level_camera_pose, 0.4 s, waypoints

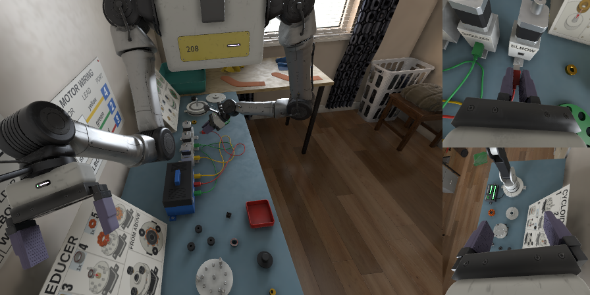R -232 294 145, 34 66 -67, -92 9 -39, 94. L -113 647 890, -78 61 -13, -17 0 99, 15. Base. Camera 1480, -3 66 75, 100 5 0
R442573286534566433408509461094 L472662473422561487483500599015 B500500500

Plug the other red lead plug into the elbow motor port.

L467665473421561492490500600000
